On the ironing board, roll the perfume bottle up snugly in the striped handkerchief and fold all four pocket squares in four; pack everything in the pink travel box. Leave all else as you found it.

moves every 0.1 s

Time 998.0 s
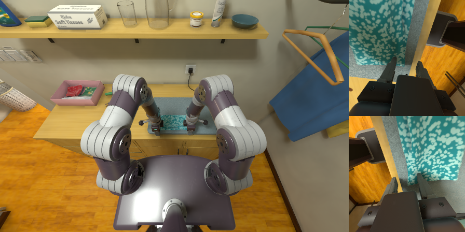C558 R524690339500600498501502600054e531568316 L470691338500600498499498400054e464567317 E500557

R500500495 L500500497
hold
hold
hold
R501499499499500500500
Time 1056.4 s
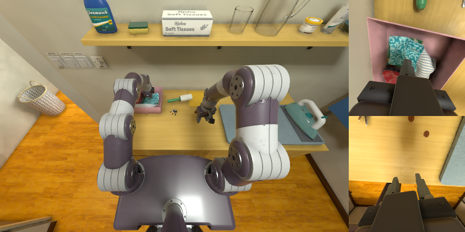C558 R541658342499600500597501525046e544546298 L453679409500597526500526403000e451586335 E500557

L519504491500500499500
L514506493
L511507495
L507508497
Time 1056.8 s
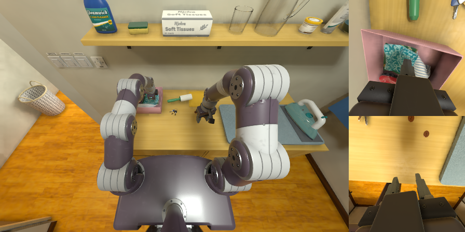C558 R541658342499600500597501525046e544546298 L458682407500597526500526403000e455586335 E500557

L505509498
L503510499
L503512500
L502514501
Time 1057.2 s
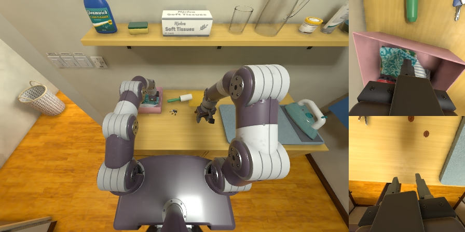C558 R541658342499600500597501525046e544546298 L460687407500597526500526403000e456589336 E500557

L501514502
L500508501
L500502500
hold
hold
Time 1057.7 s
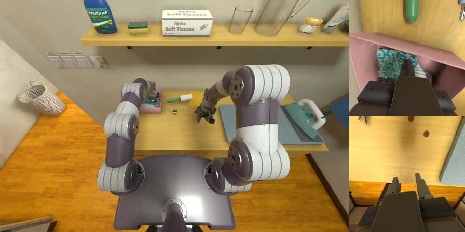C558 R541658342499600500597501525046e544546298 L460691408500597526500526403000e456593337 E500557

L500499499
L500500499
L500501499
L500501499
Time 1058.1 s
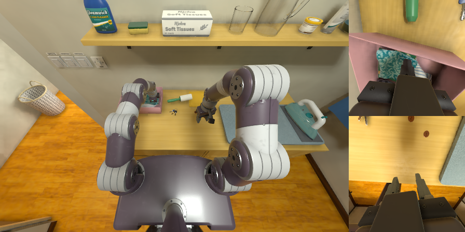C558 R541658342499600500597501525046e544546298 L460691408500597526500526403000e456593337 E500557

L500501499
L499502499
hold
L500501499
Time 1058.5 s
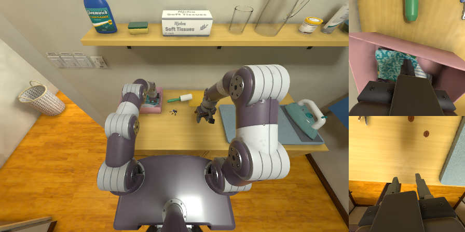C558 R541658342499600500597501525046e544546298 L460692408500597526500526403000e456594337 E500557

L500501499
L500502499
hold
L500501499
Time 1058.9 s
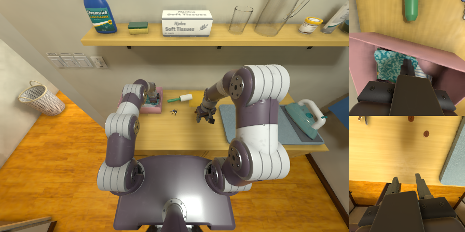C558 R541658342499600500597501525046e544546298 L460693408500597526500526403000e456595337 E500557

L500501499
L499502498
hold
L500501499
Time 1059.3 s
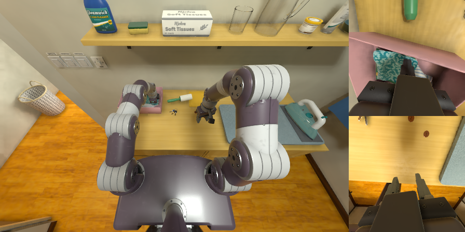C558 R541658342499600500597501525046e544546298 L460694408500597526500526403000e456596337 E500557

L500502499
L500502499
L499502499
L500502499
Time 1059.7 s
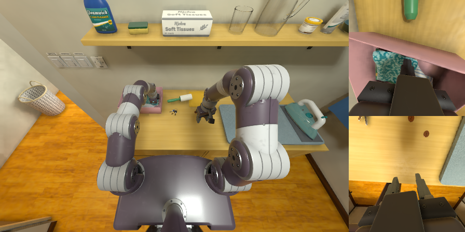C558 R541658342499600500597501525046e544546298 L459695408500597526500526403000e456596338 E500557

L500503498
L500499499
hold
L500498499
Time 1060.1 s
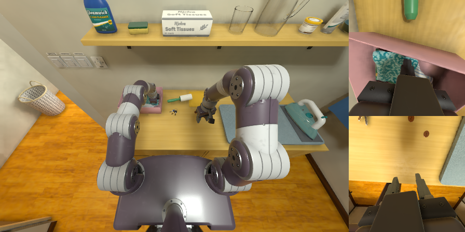C558 R541658342499600500597501525046e544546298 L460695408500597526500526403000e456597338 E500557

hold
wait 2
L500496498
L500492498
L500489498
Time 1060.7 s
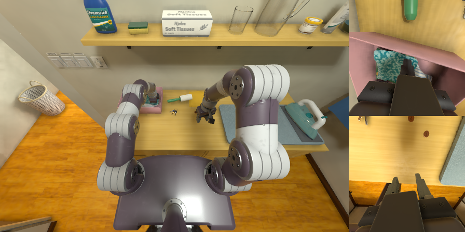C558 R541658342499600500597501525046e544546298 L460693407500597526500526403000e456595337 E500557

L498488499500501500500
L492486500
L485483502
L479484504
